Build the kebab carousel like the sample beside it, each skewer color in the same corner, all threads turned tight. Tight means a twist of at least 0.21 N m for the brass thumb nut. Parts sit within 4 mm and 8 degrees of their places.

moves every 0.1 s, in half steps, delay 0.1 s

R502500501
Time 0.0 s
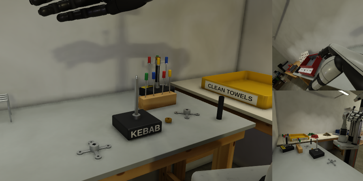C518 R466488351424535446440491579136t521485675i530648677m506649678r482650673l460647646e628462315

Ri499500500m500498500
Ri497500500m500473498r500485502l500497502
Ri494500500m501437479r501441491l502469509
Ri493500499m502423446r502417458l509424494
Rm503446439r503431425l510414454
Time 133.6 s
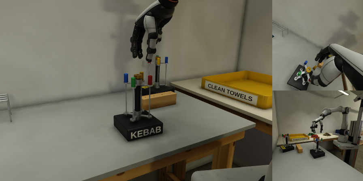C518 R505529456492600496455500589060t521523677i534604678m509606678r486557594l470555584e581447343

R478520487507498488500t500510500i500495500m500488500
R485522490506498490500t500510500i500495500m500495500
R492522494504498493500t500505500i500499500m500499500
R497522497t500502499i500495499m500498499r500500499l500500499
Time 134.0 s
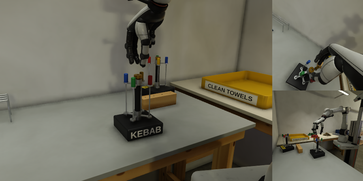C518 R501534454500600500453500589040t521535677i534596678m509597678r486557594l470555584e579448344

R501518498t499500500i500499500m500499500r500501500l500501500
R504510499t499500500m500501500
Rt500504500i499500500m500499500r500500499l501500500
Rt500501500i500499500m500499500r500500501l500499500
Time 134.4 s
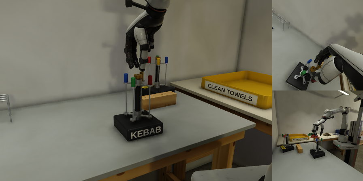C518 R501537454500600500453500588039t521535676i533595678m509596678r486557593l470556584e579448344

Rm499500500
R502504499t500501500m500500501r500500501l500500501
R502516499m500499500
R502526499t501506499i500498499m500497499r500500497l501501498
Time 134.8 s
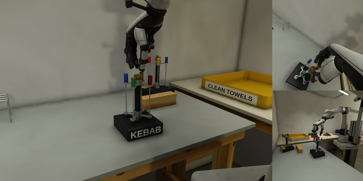C518 R501539454500600500453500588036t521537676i534594678m509595678r486557594l470555585e578448345

R502528499t500499500i500501500m500499500r499500500l501500500
R504524499t500502500i500499500m500499500r500500499l500500499
R504522499t500505499i500498500m500497499r500501497l500500498
R502516499t501509498i499495499m500496498r500500496l501500496
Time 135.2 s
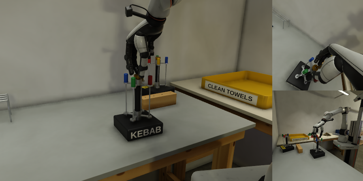C518 R502545454500600500453500588031t522540676i534592678m509593677r486557592l470556583e578448346

R502508499t500498501i500502501m500501501r500500502l500500502
Ri500503501r500500503l500500503
Rt499495501m500503501r500500503
Rt500498500
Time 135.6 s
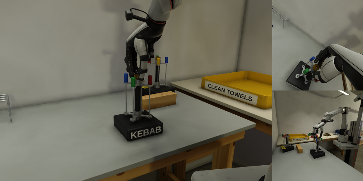C518 R502546454500600500453500588034t521538677i533594678m509594678r486557593l470556584e577448347

Rt500506500i500494500m500495500
Rt500506500m500495500
R502496499i500494500m500495500
Rt500500499i500494500m500495500
R502498499i500494500m500495500
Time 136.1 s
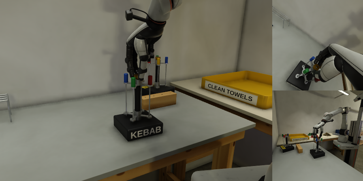C518 R502546454500600500453500588024t521543677i534588679m509589678r486557594l470556585e577448347

Rt500501500i500498499m500499500
R503500497500506500500t501509498i499496498m500498498r500500499l501500499
R503502497500524500500t502519496i498492497m500494497r500500496l501500496
R501500498500538500500t502526492i498487496m499489495
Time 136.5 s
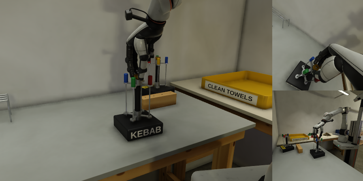C518 R502546454500600500457500590021t521544676i534586678m509587678r486557593l470556584e577448346

R501498498500544500500t503524493r500500496l501501496
R502500499499550498500i498487496m499487495r500500496l501501496
R502498501499562498500t506523493r500500496
R502498501500562500500r500501496l500501497
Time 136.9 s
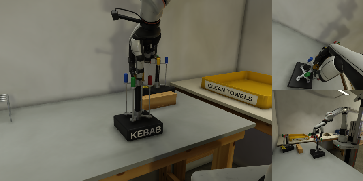C518 R501546454500600500491500600018t518546676i534583678m508588678r486557587l470557578e573449349

R504498501500538500500t508523493i497490497r500501496l500501497
hold
Rt510523493i498492497r499501496l500501497
hold
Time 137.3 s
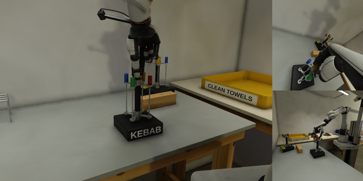C518 R501546454500600501513499599017t517546676i534581678m509588678r486558583l470558575e571449350

R506500500498494501500t507515496i499494498m499491497r500501499
R506502498498470501500t501504499i499499499m500498499r500500502l500499501
R506500498496452501500t499500500i500501500m500501500
R506500498496452501500t499499500i499501500m500502500l501499502
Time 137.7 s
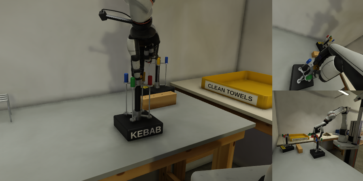C518 R501546454501600501498499600019t519545676i534583678m509588679r486558582l469558574e574448348

R506494498498460501500t498498500i499501500m500502500l501500501
R504486499499472502500t499498500i499501500m500503500
R504476499501480502500t500494499i500508499m500506499r500499502l500500502
R502462499501488502500t502488500i500515499m500511500r500498504l500499502
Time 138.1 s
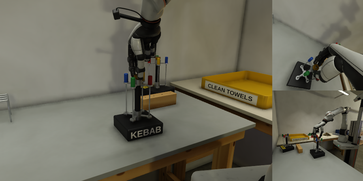C518 R501544454501600500472501596025t517542676i534587679m509591679r486558583l470558575e577448346

R502454499501494502500t503485500i500520499m500514499r500497505l500499502
R504448499499496504500t503487501i500515500m500512500r500498504l500499502
R511442493498498509500r500500503l500500502
R532432479495500518500t501497500r500500503l501500502
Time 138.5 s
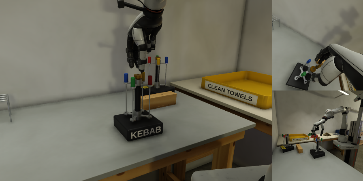C518 R502534454499600500467500595059t520526677i534607677m509607678r486555589l469556578e580447343

R551428465489500528500l501500502
R561434456488500532500r500501502l500500502
R561444456490500530500r500501502l500500502
R548458464491500521500l500500502
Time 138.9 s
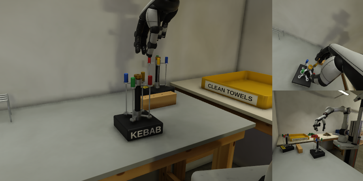C518 R511520446479597493468499595062t521525676i534608678m509608678r486556592l469556581e588448327

R530470475493500512500r500501502l500500502
R515486487l500500502
Rl501500502
Rl501499501
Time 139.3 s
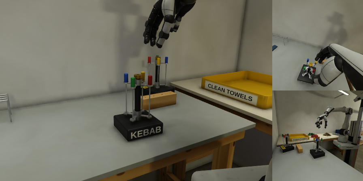C518 R516515441470595490468500595062t521525676i534608678m509608678r486557594l469556583e590449323

Rl501499501
hold
hold
R502500501
hold
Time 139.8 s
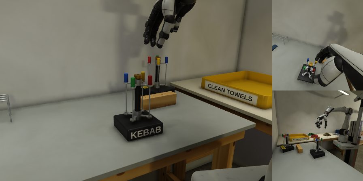C518 R516515442471595490468500595062t521525676i534608678m509608678r486557594l470555585e589449323

hold
hold
R502514516
R501532535501498502500
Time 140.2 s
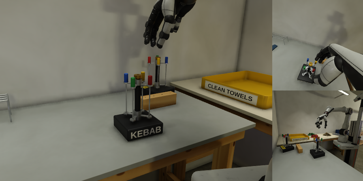C518 R516516443471595490468500595062t521525676i534608678m509608678r486557594l470555585e589448324

R500552554499496504500
R499562565499496504500
R500568568499496504500
R499570571500494506500
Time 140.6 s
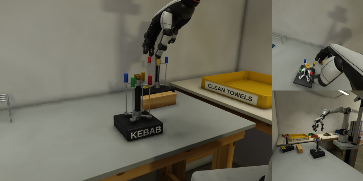C518 R516529456469594487464501593062t521525676i534608678m509608678r486557594l470555585e583447339

R497570571500494506500
R494568570500496506500
R490562561502498506500
R484554548503498503500
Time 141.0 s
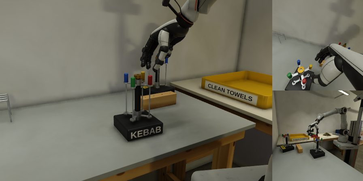C518 R514544471467593484460501592062t521525676i534608678m509608678r486557594l470555585e578450358

R481536528
R477520513
R480506503502502501500
R485500500
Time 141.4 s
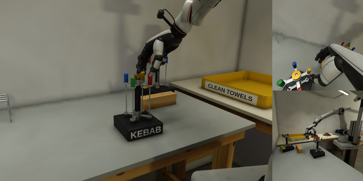C518 R509550475466593484459501591062t521525676i534608678m509608678r486557594l470555585e576452365

R492496500
R494496500
hold
hold
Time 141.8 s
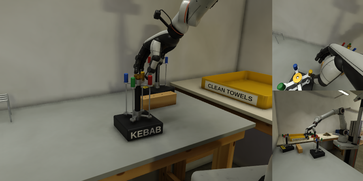C518 R507550475466593485460500592062t521525676i534608678m509608678r486557594l470555585e575452365

R503498497
R510496497
R520482499
R533464499
R542436486
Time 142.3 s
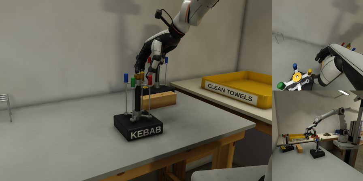C518 R510547475466593485460500592062t521525676i534608678m509608678r486557594l470555585e577451363

R542416472
R533404454
R519410447
R511430456
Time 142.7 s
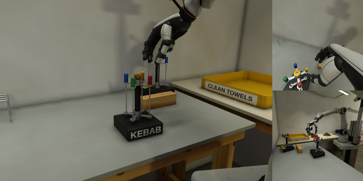C518 R517530469465593486460499592062t521525676i534608678m509608678r486557594l470555585e581448349

R508452469
R504478484
hold
hold
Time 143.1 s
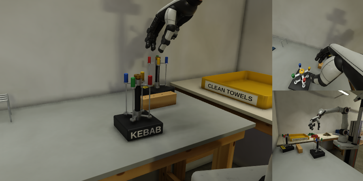C518 R519521463466593486460499592062t521525676i534608678m509608678r486557594l470555585e582448345

hold
hold
hold
R501498498
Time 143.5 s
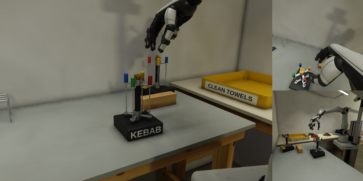C518 R519521463466593485460500592062t521525676i534608678m509608678r486557594l470555585e582448345

hold
hold
hold
hold
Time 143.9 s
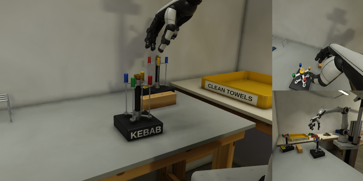C518 R519521463466593485460500592062t521525676i534608678m509608678r486557594l470555585e582448345

hold
hold
hold
hold
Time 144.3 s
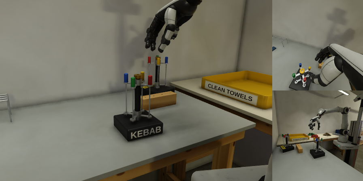C518 R519521463466593485460500592062t521525676i534608678m509608678r486557594l470555585e582448345

done
